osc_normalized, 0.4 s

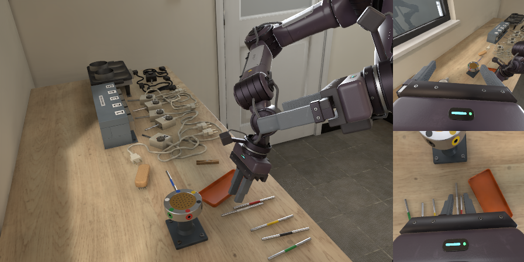R 475 -122 54, 40 3 -92, 8 -100 0, 24. L 499 123 394, 71 -58 -40, -69 -69 -22, 110. Camera 729 530 624, -21 -85 -48, -96 28 -7

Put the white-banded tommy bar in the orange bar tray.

[0.005, 0.035, -0.006, -0.001, 0.003, -0.040, 0.56, 0.000, 0.000, 0.000, 0.000, 0.000, 0.000, -1.00]
